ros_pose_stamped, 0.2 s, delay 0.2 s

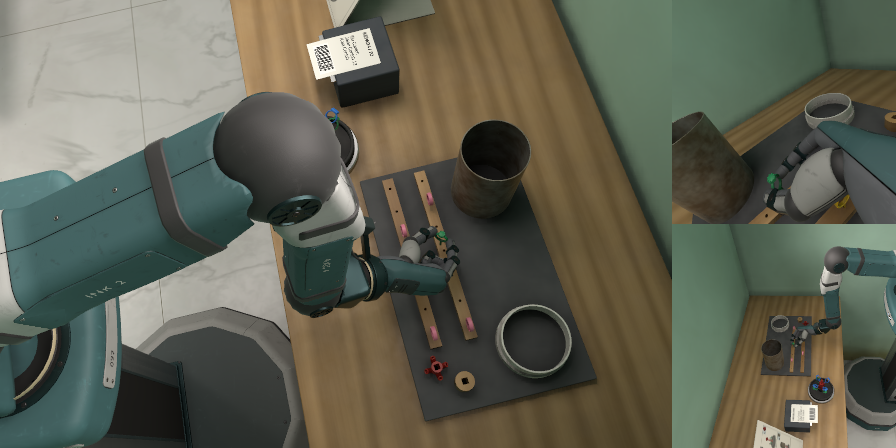R 572 92 67, 56 66 -51, 66 -72 -20, 8, tips 16 30 124, 16 62 125, 7 45 65. Base. Camera 418 -187 945, 1 36 -93, 97 -22 -8
pose: {position: {x: 0.5722, y: 0.0918, z: 0.0675}, orientation: {x: -0.825, y: -0.269, z: -0.423, w: 0.260}}
gripper: {position: 0.0078}
thumb: {thumb_x: 0.0155, thumb_y: 0.0303, thumb_z: 0.1239}
index: {index_x: 0.0156, index_y: 0.0618, index_z: 0.1250}
middle: {middle_x: 0.0066, middle_y: 0.0445, middle_z: 0.0647}
base: {forward: 0.0000, left: 0.0000, turn_left: 0.000}

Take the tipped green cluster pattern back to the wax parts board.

pose: {position: {x: 0.5774, y: 0.0843, z: 0.0569}, orientation: {x: -0.824, y: -0.225, z: -0.439, w: 0.279}}
gripper: {position: 0.0000}
thumb: {thumb_x: 0.0158, thumb_y: 0.0365, thumb_z: 0.1224}
index: {index_x: 0.0164, index_y: 0.0559, index_z: 0.1233}
middle: {middle_x: 0.0066, middle_y: 0.0446, middle_z: 0.0646}
base: {forward: -0.0001, left: 0.0000, turn_left: 0.001}
